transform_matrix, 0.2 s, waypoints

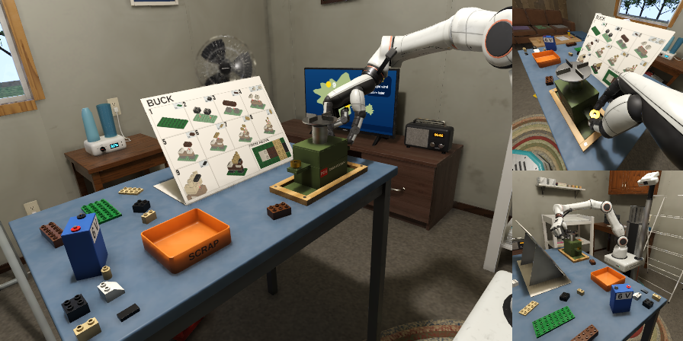R 602 -112 99, -26 40 -88, 83 56 1, 10, tips 21 46 176, 22 88 178, 10 64 89, -14 61 80, -31 59 72. Base. Camera 57 679 398, 71 -60 -37, -67 -74 -9
matrix: -0.495 0.829 -0.258 0.602 0.728 0.558 0.398 -0.112 0.475 0.009 -0.880 0.099; gripper: 0.010; thumb: 0.021 0.046 0.176; index: 0.022 0.088 0.178; middle: 0.010 0.064 0.089; ring: -0.014 0.061 0.080; little: -0.031 0.059 0.072
base: 0.000 0.000 0.000

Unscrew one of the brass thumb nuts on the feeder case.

matrix: -0.673 0.637 -0.377 0.603 0.555 0.771 0.312 -0.112 0.489 0.001 -0.872 0.097; gripper: 0.000; thumb: 0.023 0.060 0.173; index: 0.024 0.074 0.174; ring: -0.014 0.061 0.079; little: -0.030 0.059 0.072
